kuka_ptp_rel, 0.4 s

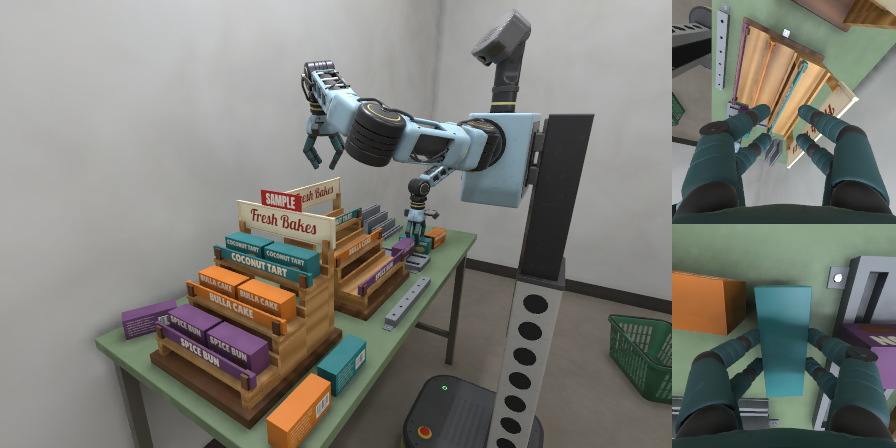R joints 73 64 -112 116 64 -61 -33, 358 -260 31, 0 0 -100, -5 100 0, 42, tips 18 -29 130, 19 29 131, -19 29 131, -19 -29 131. L joints 103 69 -76 105 109 -101 -117, 444 279 408, 9 -22 -97, 93 38 0, 28, tips 19 22 131, 19 -22 131, -19 -22 131, -19 22 131. Torso joints 759. Base. Camera -95 1050 532, 52 -80 -31, -84 -55 0

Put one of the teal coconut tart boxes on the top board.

R: PTP_REL {A1 5.08, A2 3.94, A3 2.83, A4 7.16, A5 3.49, A6 -6.65, A7 -4.37}
R: GRIP(26.8)
L: PTP_REL {A1 0.00, A2 0.08, A3 0.01, A4 0.06, A5 0.02, A6 0.01, A7 -0.01}
L: GRIP(27.1)
